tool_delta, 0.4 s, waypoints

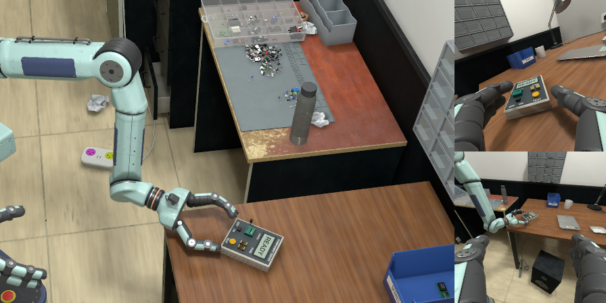R -322 1303 938, 83 42 36, 38 2 -92, 152, tips 0 -92 177, 15 90 178, -15 90 178. L 116 1531 1180, 93 14 -35, -37 29 -88, 80, tips 0 51 176, 15 -42 178, -15 -61 178. Camera 1593, 6 72 69, 100 -8 0

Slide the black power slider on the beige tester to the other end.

R500500500 L532490437500500500517t500507500i500486500m500493500
